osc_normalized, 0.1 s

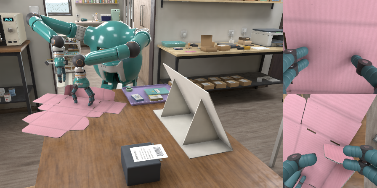R 522 -162 99, 20 9 -98, -89 -40 -22, 38, tips 0 -28 129, 12 27 129, -12 27 129. L 582 -5 19, 1 1 -100, -5 -100 -1, 72, tips 0 45 146, 12 -44 147, -12 -44 147. Base. Camera 1648 544 545, -91 -18 -38, -20 98 2

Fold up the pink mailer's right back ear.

[0.064, -0.039, 0.002, 0.005, 0.021, 0.170, 0.40, 0.000, -0.034, 0.013, 0.000, 0.032, 0.009, 0.000, 0.032, 0.010, 0.000, 0.000, 0.000, 0.000, 0.000, 0.000, -0.19, 0.000, 0.000, 0.000, 0.000, 0.000, 0.000, 0.000, 0.000, 0.000, 0.000, 0.000, 0.000]
